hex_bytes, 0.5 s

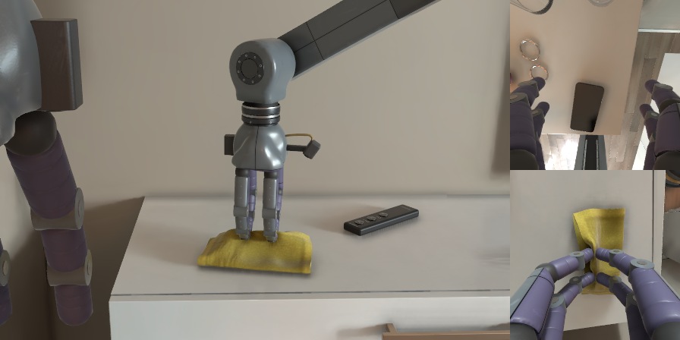R 11 390 949, 0 100 0, -14 0 -99, 0, tips 22 -10 176, 22 10 177, -22 10 176, -22 -10 177. L -115 169 219, 0 100 0, -5 0 100, 151, tips 22 88 176, 22 -88 176, -22 -88 176, -22 88 176. Camera 444, 0 29 96, 100 -1 0

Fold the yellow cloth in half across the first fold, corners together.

7FC86F76B800800800FFF800800800800800800800800800800800800800801800800800800000800800800800800800800800800800800800
